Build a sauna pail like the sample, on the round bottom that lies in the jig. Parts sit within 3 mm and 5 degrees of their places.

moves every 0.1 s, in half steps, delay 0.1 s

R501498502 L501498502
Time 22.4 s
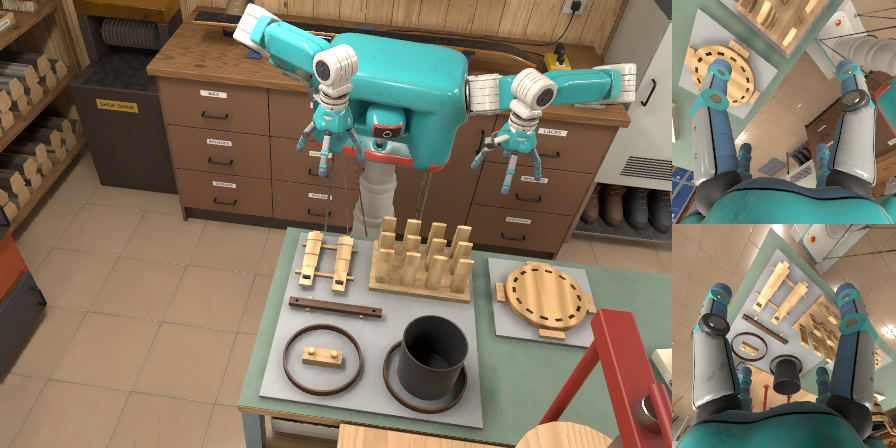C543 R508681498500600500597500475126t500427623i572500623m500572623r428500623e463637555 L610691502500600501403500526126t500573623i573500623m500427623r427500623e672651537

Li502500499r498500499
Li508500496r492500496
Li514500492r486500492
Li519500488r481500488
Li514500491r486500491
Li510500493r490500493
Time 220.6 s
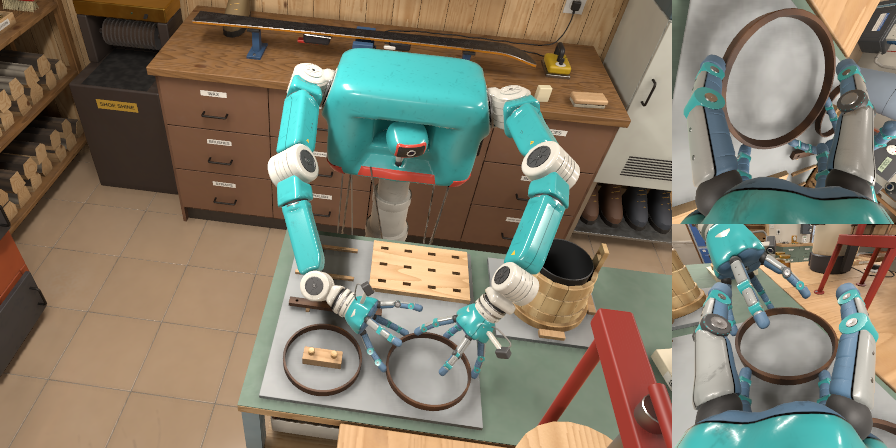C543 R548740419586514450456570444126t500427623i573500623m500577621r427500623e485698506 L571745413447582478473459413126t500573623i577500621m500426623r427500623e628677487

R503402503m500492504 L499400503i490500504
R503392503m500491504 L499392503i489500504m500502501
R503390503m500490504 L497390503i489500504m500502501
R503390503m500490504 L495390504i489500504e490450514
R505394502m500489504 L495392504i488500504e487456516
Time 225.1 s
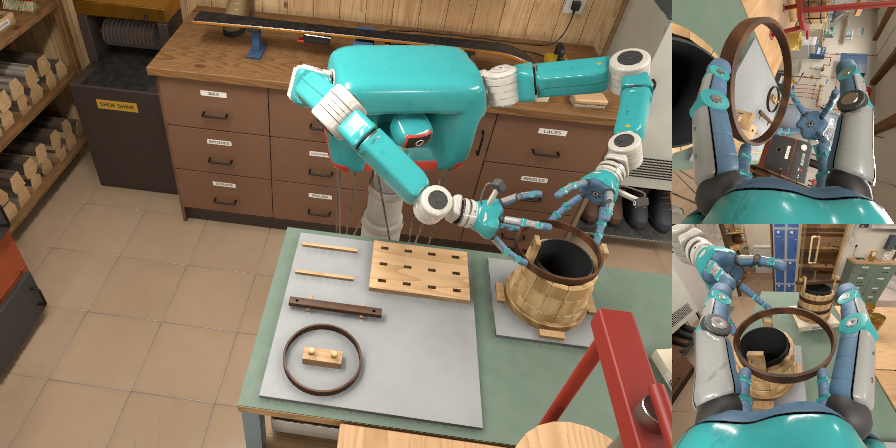C543 R615692457598516492483569430126t500427624i573500623m500573623r427500623e510659507 L643694468437533429538433436126t500573623i573500623m500427623r427500623e698659570

R557500549502488495500m500487505 L545498562479494517500i483500505
R551508545501490497500 L537506552483496513500
R539520536r503500502 L526518539489500511500
R524536523 L510534520494502507500m500503501
R511548511 L495544504
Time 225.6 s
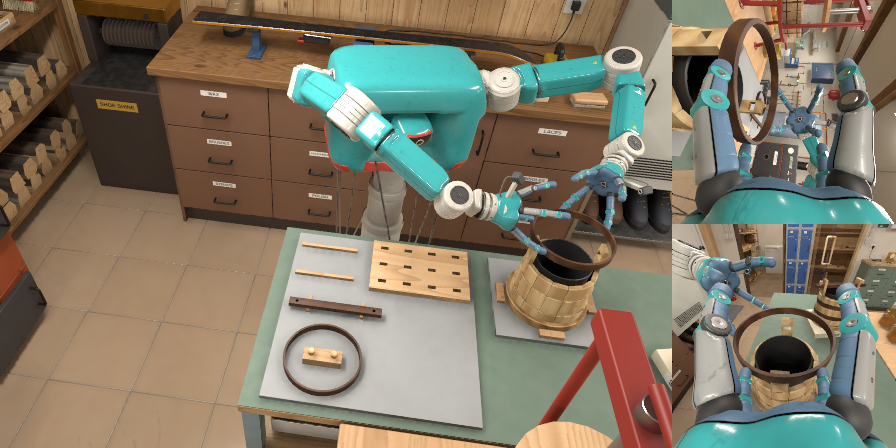C543 R626695467599515498488569429126t500427624i573500623m500573623r427500623e519662509 L655697481440516422549430448126t500573623i572500623m500427623r427500623e704667591

R507554506503496497500m500487504 L491548499e502514478
R507548508 L491542499
R508536510r503500501 L490532502
R506524511m500486504 L490522502
R505510509 L489508500
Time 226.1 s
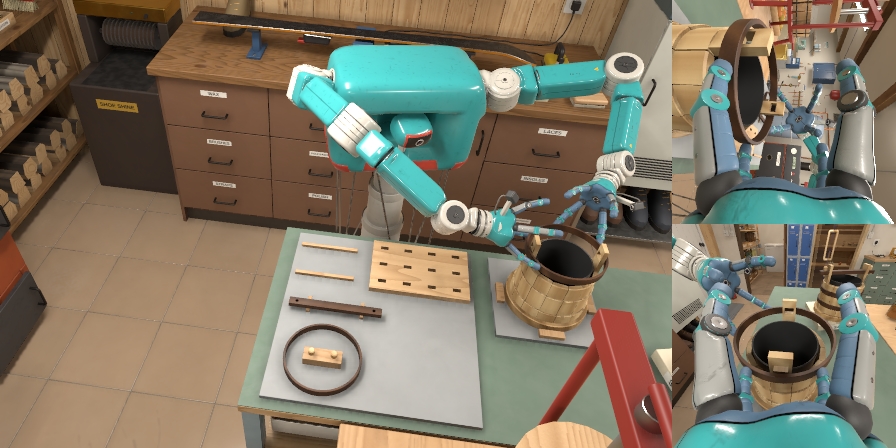C543 R626708467599515498488570429126t500427624i573500623m500573623r427500624e520671507 L656710481440516422549430448126t500573623i572500623m500427623r427500623e705671588

R507502508
R507498508
hold
Rr504500500
Li485500505
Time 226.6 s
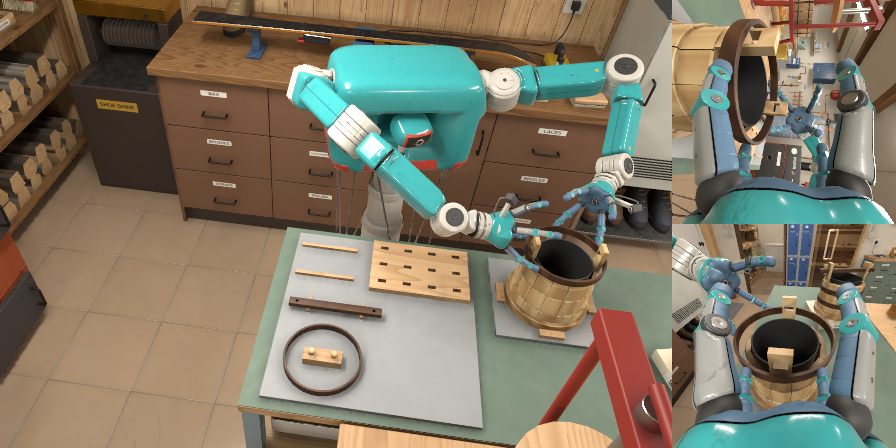C543 R626709467599515498488569429126t500427624i573500623m500573623r427500623e520672507 L655710481440516422549430448126t500573623i572500623m500427623r427500623e705671587

hold
Rr503500501
R507500508 L491496499
R508502503503494497500 L494498496i485500504
R508506503504492499500 L496504495500504504500
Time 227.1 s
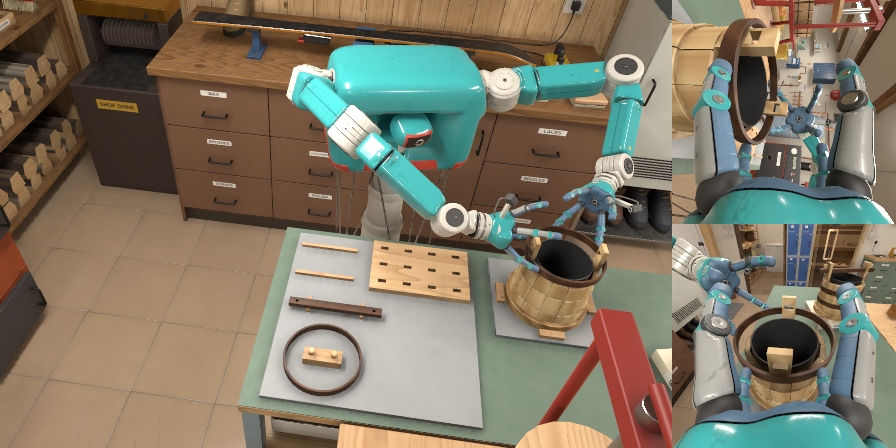C543 R626709466599515498488570429126t500427624i573500623m500573623r428500623e520672507 L655711481440516422549430448126t500573623i573500623m500427623r427500623e705671587

R507514506504492499500r502500501 L494510496i485500504
R505520509503492497500 L491518499
R505528509r501500501 L489524500
R505532509r499500500 L491528499i487500504
R506536511m500485504r498500500 L492532501
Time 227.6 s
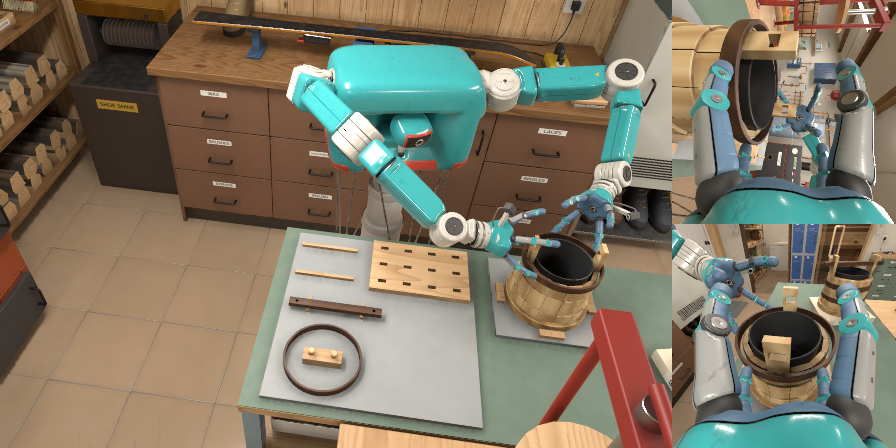C543 R626715466599516502490570430126t500427624i573500623m500573623r429500624e522677507 L656716480440516422549431448126t500573623i571500623m500427623r427500623e705674585

R506536511 L492530501
R506532511m500486504 L491526499
R506524511 L491522499i488500504
R506518511 L489514500499502503500
R506512511 L491506499m500503502
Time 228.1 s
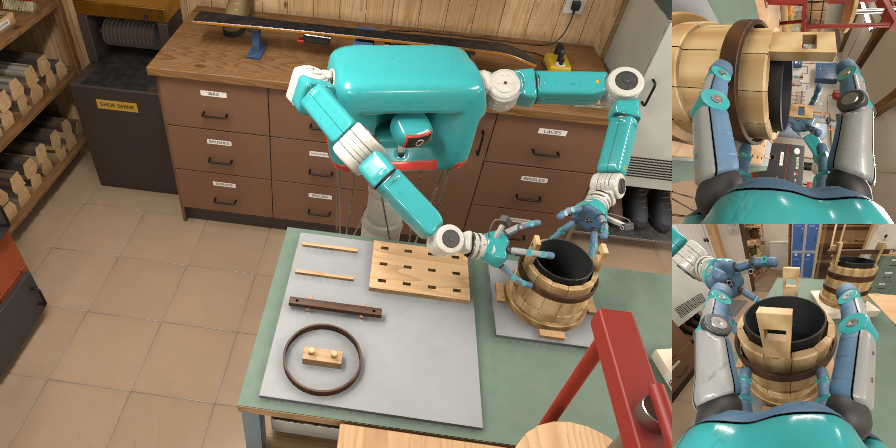C543 R626723466599516502490570430126t500427624i573500623m500572623r427500623e523683507 L656725481440516422549431448126t500573623i572500623m500427623r427500623e705678582

Rm500488504 L491500499
R506500511
Lm500503501
hold
Rm500487505 Li489500504
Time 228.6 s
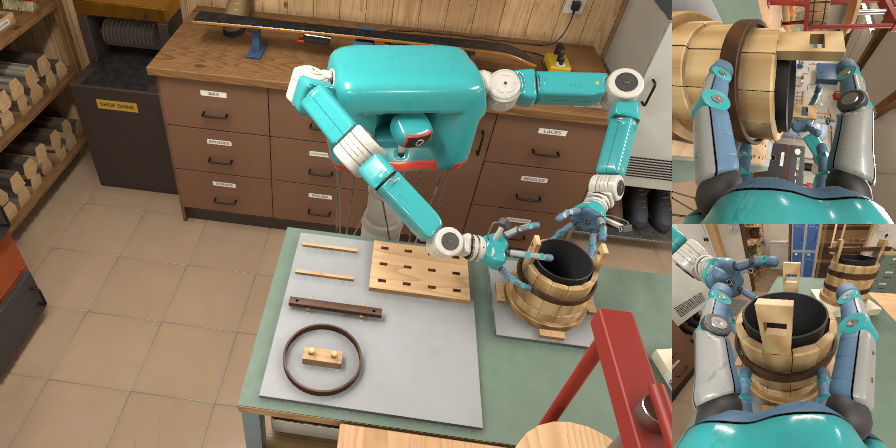C543 R626724466599516502490570430126t500427624i573500623m500573623r427500623e524685507 L656726481440516422549431447126t500573623i572500624m500427624r427500623e705679582

Li489500503
hold
Li489500503
R505500509 L491496499
R505504509 L491502499
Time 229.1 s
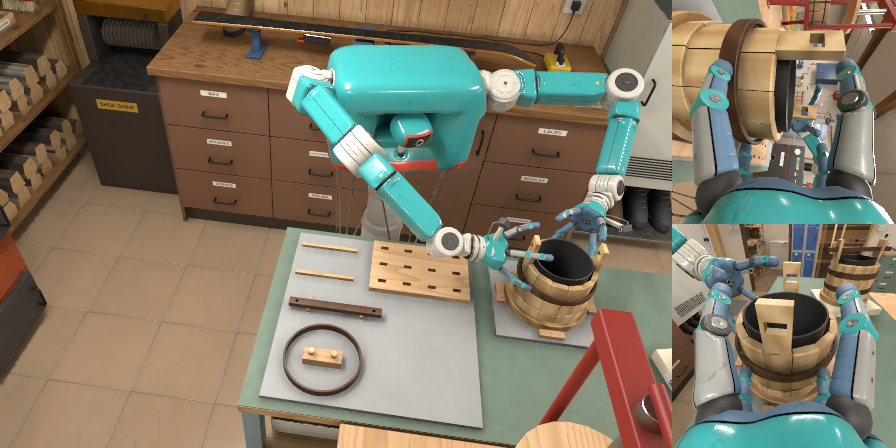C543 R626724466599516502490570430126t500427624i573500623m500573623r427500623e524685507 L656726480440516422549431447126t500573623i572500623m500427623r427500623e705679582

R506510511 L493508498
R506516511m500486504 L493512498
R506522511 L491516499i490500504m500503500
R506526511 L491520499
R506526511 L491522499
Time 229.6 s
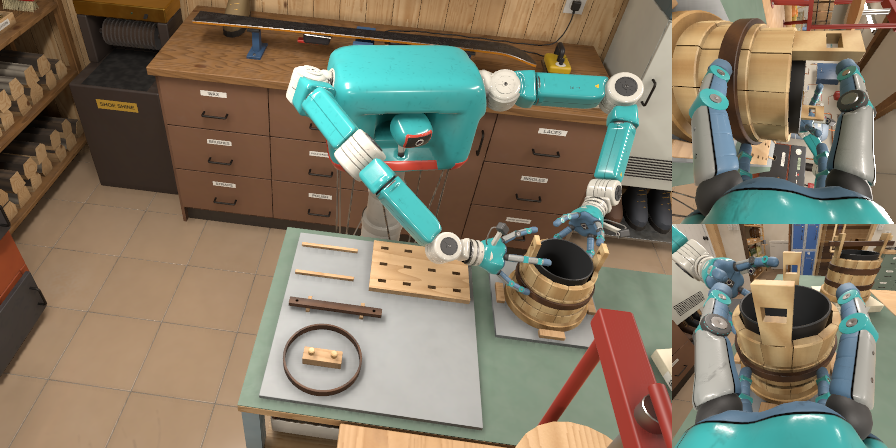C543 R626729466599516502490570430126t500427624i573500623m500573623r427500623e524688508 L656731480440516422549431447126t500573623i573500623m500428623r427500623e706681581

R506526511 L492522501m500502501
R506522511 L494516500i488500504
R504516511 L493512498
R504510509 L493506498m500502501e498506488
R502506506 L496504501m500502501
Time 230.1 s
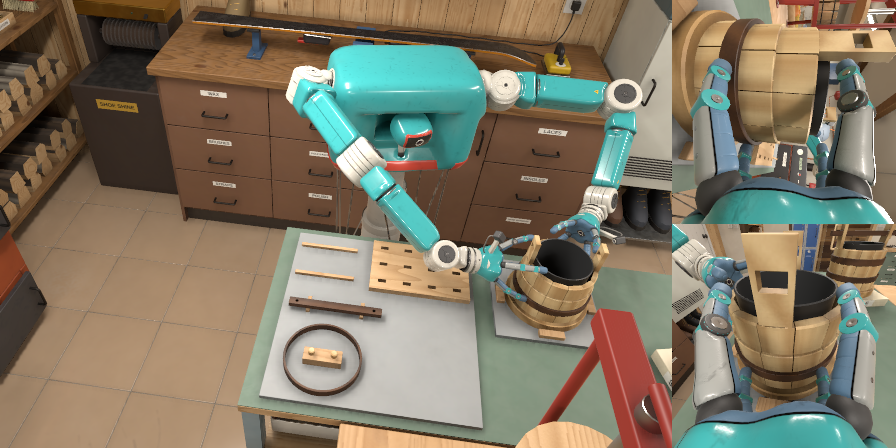C543 R626735466599516502490570430126t500427624i573500623m500572623r427500623e526694509 L656736480440516422549431448126t500573623i573500623m500427623r427500623e706685579

R499504503 L500502500
R497502503m500490503 L504502500
R493500503m500493502 L507498506
R484496502 L509494514i494500502
R475490503m500497501 L514488520i497500501m500501501
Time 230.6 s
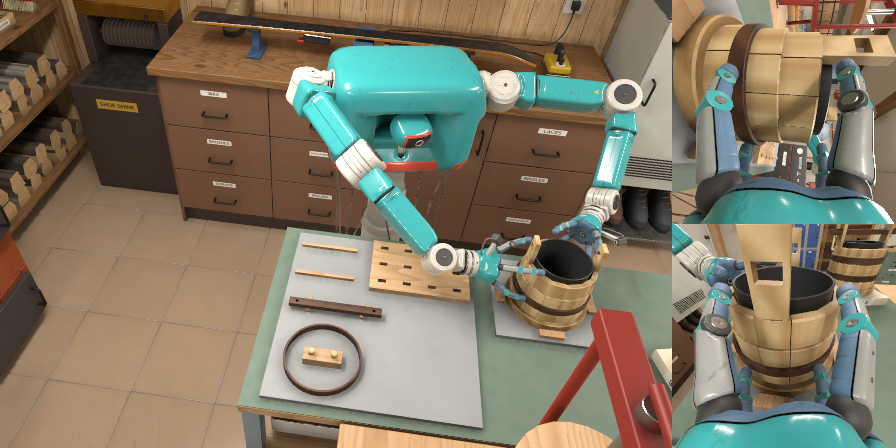C543 R625736465599515503492571430124t500427624i573500623m500565626r427500623e525696509 L658737481439515422550431448126t500573623i566500626m500428623r427500623e705685579

R468482501m500503499 L518482525i503500499m500499500
R470482501m500508498 L517482523i508500498
Rm500509497 L509488514i508500497
R496496501
hold
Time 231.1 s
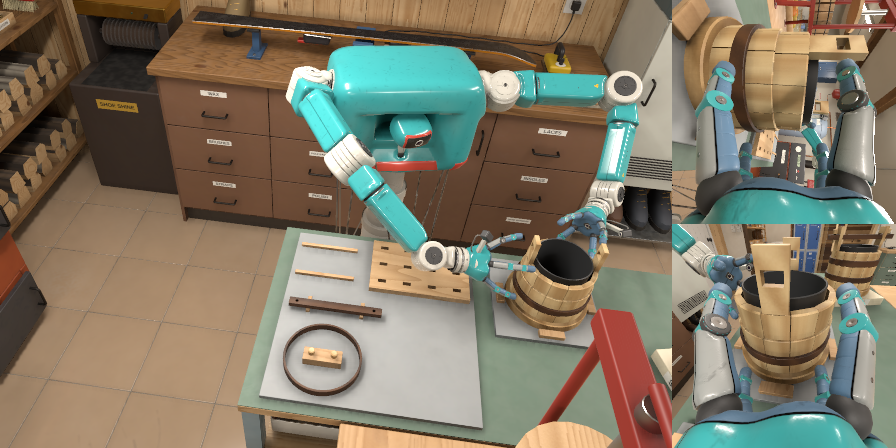C543 R619733465599514503492571430126t500427624i573500623m500570624r427500623e519690505 L661734486439515422550431448126t500573623i571500624m500428624r427500623e706681583

hold
hold
R496488501 L501476502
R492480501 L501452502
R474482495 L498418501
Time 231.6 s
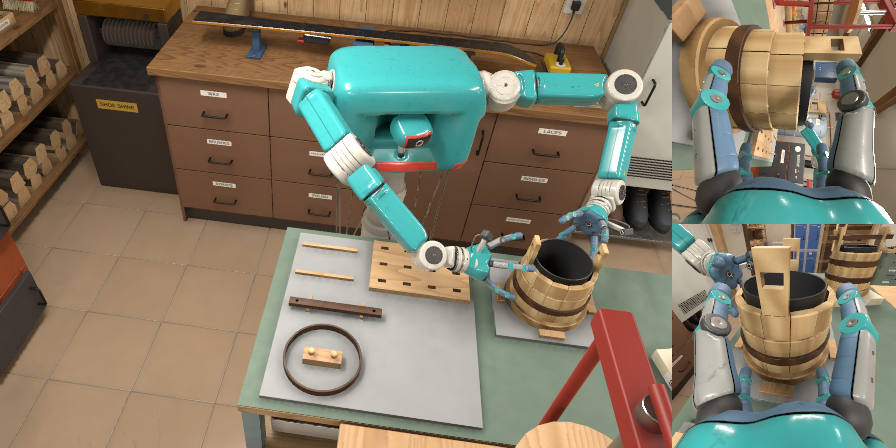C543 R618732465599514503492571430126t500427623i573500623m500572623r427500623e518690505 L662731485439515422550431448126t500573623i572500623m500428624r427500623e706680584

R455490487500502500500 L498394501
R439494480500504500500 L496382501
R430494479500506500500 L492380501500502500500
R426494479500506500500e446476488 L472390487
R425494477500506500500 L445408474502504499500
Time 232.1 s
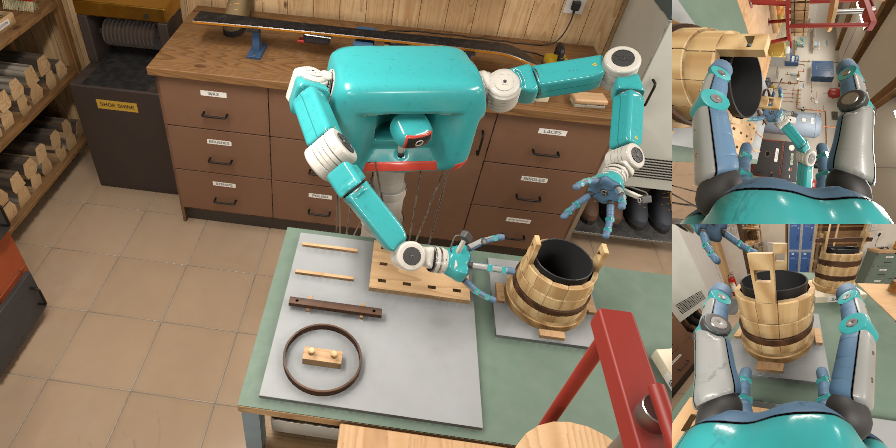C543 R604730460599514500490571431126t500427623i573500623m500572623r427500623e507685502 L660703485438515423549431447126t500573623i572500623m500428624r427500623e704669593

R427496476498506501500 L419442460502506499500
R426498479498508501500 L401474452502504499500
R425496477500508500500 L393490449501506497500
R425496477500508500500 L391494449503506497500
R426496479500508500500 L390496448503506497500
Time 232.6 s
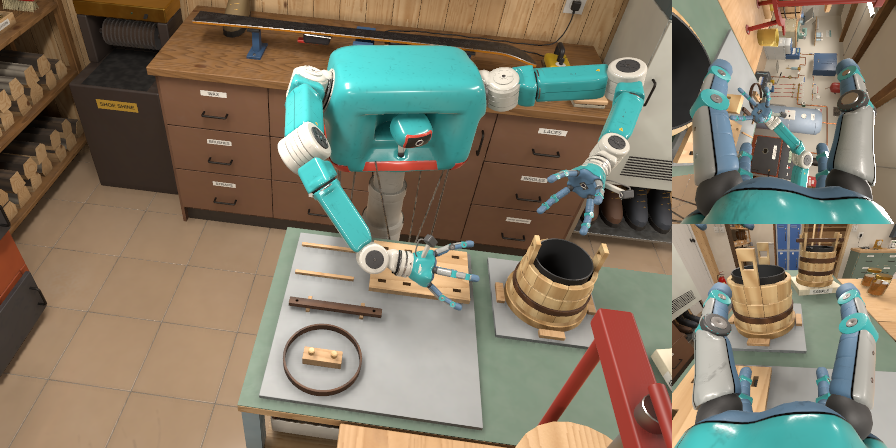C543 R583729453599514493485571431126t500427623i573500623m500572623r427500623e492680500 L635693473435518427545431443126t500573623i572500623m500428624r427500623e703669579

R426494479500508500500 L390496448503508497500
R425494477500508500500 L391498449503508497500
R428494478500510500500 L393496451503508497500
R426496479500510500500 L392496451503508497500
R425496477498510501500 L391496449503508497500
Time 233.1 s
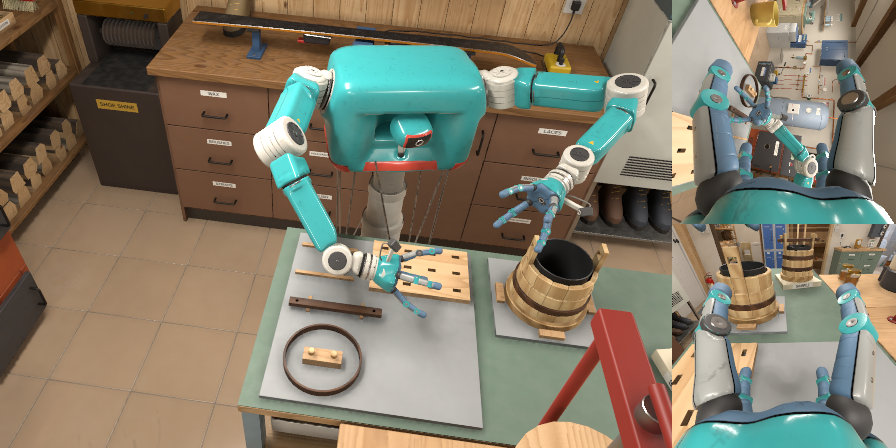C543 R563729446598514484479571433126t500427623i573500623m500572623r427500623e478677501 L605693458430522432538431438126t500573623i572500623m500428624r427500623e692666551

R425496477500508500500 L391496449503506497500
R428494478500508500500e457506510 L392496451503506497500
R426494479500508500500 L392498451503508497500
R426494479499510498500 L392502451501508497500
R425496477498508501500 L394516453501506497500
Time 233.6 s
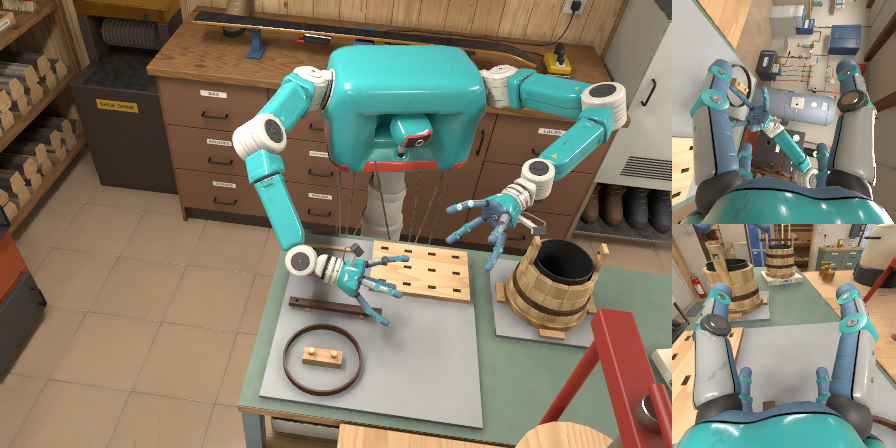C543 R543728439596514476473570434126t500427623i573500623m500572623r427500623e467677504 L575693444426527438530432434126t500573623i572500623m500428624r427500623e668662529

R428494478498508501500 L401534454503506497500
R428494478500508500500e468510512 L417552463503506497500
R426496479500508500500e470514511 L439570474502504499500
R428494478500506500500e478516509 L461582483500502500500e455570477
R432496479500504500500e485516506 L479590489501502497500e468572484
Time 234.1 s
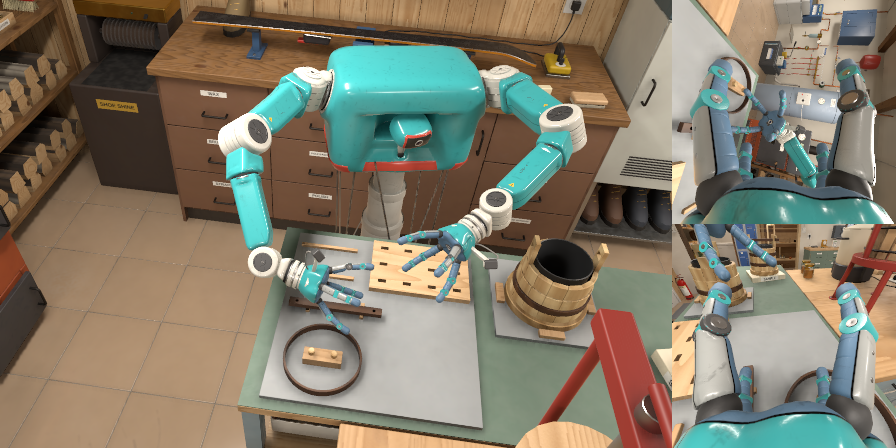C543 R522728432594514469468570436126t500427623i573500623m500572623r427500623e458679507 L553707434423530443525433431126t500573623i572500623m500428624r427500623e642670517

R440504482500504500500 L490592495501502497500e481580490
R455516487500504500500 L496594501e492584495
R476518494 L503574501e496566500
R492518501 L503554503e496546501
R498508501 L499522503
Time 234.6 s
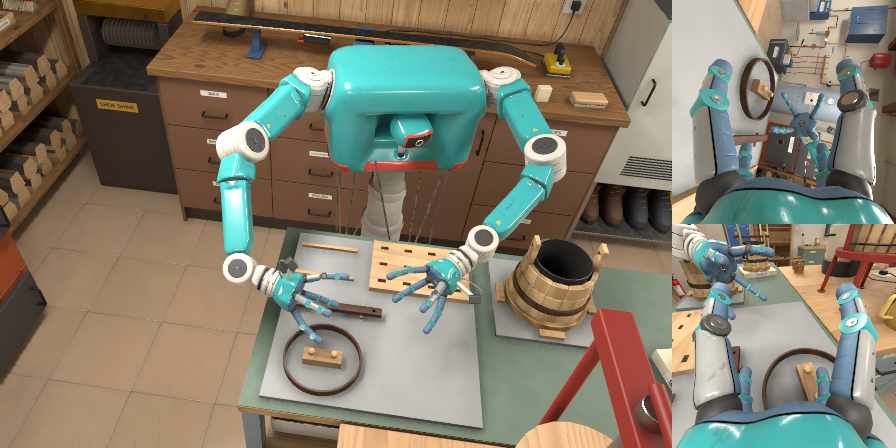C543 R510732428593514466466570437126t500427623i573500623m500572623r427500623e456685508 L551731432423531444524433430126t500573623i572500623m500428624r427500623e637690515

L499504503
L501498502
hold
B500500499
B504500489
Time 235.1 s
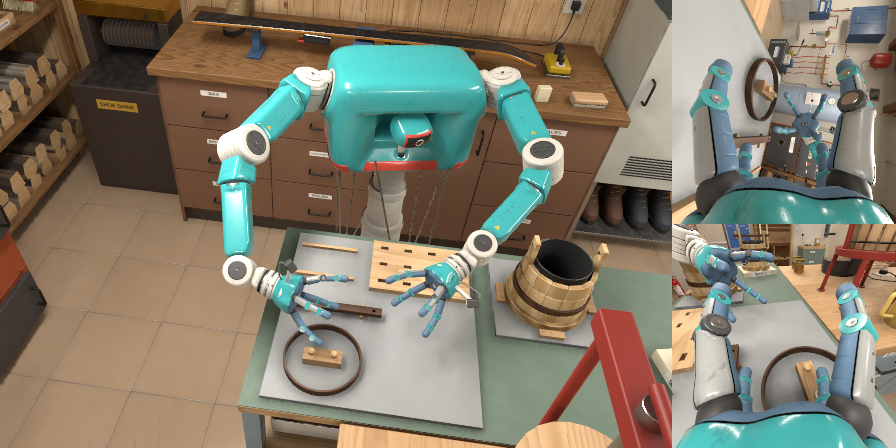C543 R510733428593514466466570437126t500427623i573500623m500572623r427500623e457686508 L551733432423531444524433430126t500573623i572500623m500428624r427500623e637693515

B509500472
R498498501 B513499454
L494498500 B516497447
R496498501 B515495455
L500500500 B511494474
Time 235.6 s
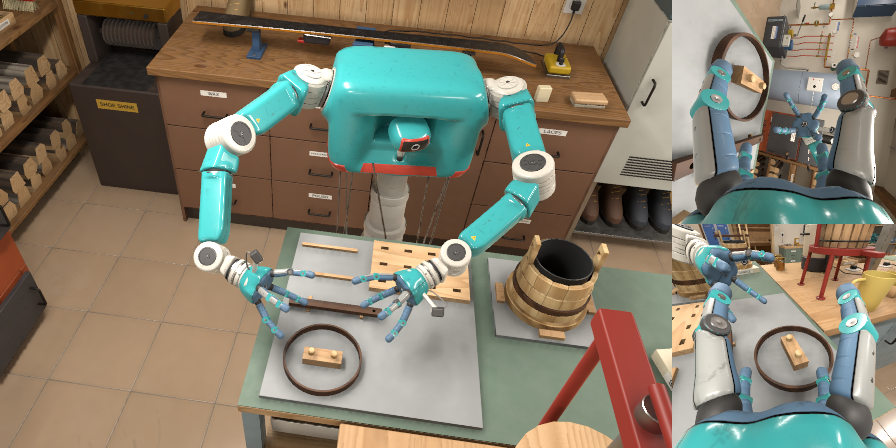C543 R487732431587514452457570443126t500427623i573500623m500572623r427500623e448686516 L528732429415531457513433427126t500573623i572500623m500428624r427500623e627693500

R505496502 B505492494
R508494503 L507494506
hold
hold
hold
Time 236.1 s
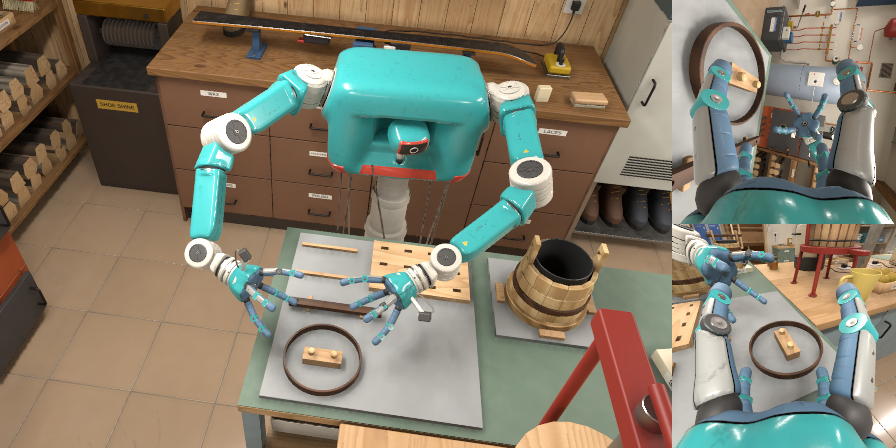C543 R484732431586514450456570444126t500427623i573500623m500572623r427500623e445686518 L525733428414531459511433427126t500573623i572500623m500428624r427500623e624693494

hold
hold
hold
hold
R506512498 L498512501 B500500500
